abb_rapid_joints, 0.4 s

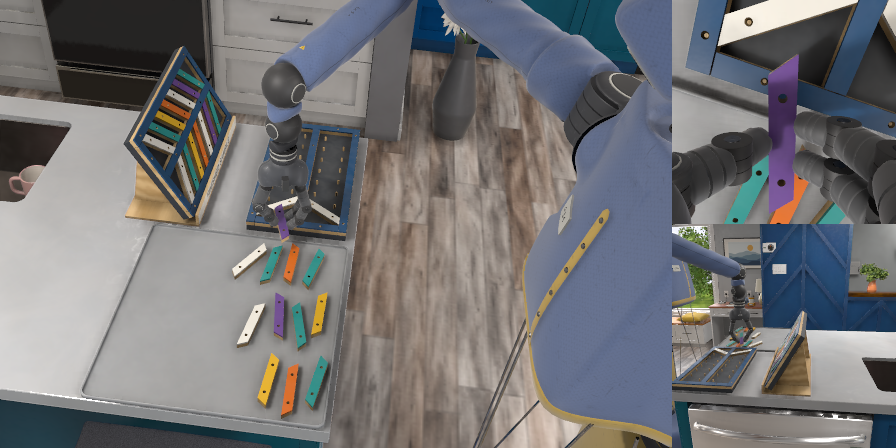R joints 102 55 -119 112 -70 -1 -51, 675 -373 995, -1 0 -100, -96 -27 0, 14, tips 0 -20 177, 15 16 178, -15 17 178. Torso joints 845. Base. Camera 483 885 2149, 4 -74 -67, -99 -11 6
MoveAbsJ [102.1,54.9,-119.2,112.0,-69.8,-0.7,-50.6], vmax, fine, tool0;
g_MoveTo 14.0;
Set_thumb [0.0,-20.2,176.7];
Set_index [15.2,15.7,178.3];
Set_middle [-15.2,17.1,177.8];
Set_torso [845.2];
Set_base [0.0,0.0,0.0];

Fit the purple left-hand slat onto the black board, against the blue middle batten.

MoveAbsJ [104.3,64.2,-121.2,111.2,-71.2,-0.7,-71.7], vmax, fine, tool0;
g_MoveTo 0.1;
Set_thumb [0.0,-5.9,171.4];
Set_index [15.2,5.1,174.6];
Set_middle [-15.2,7.8,174.3];
Set_torso [843.9];
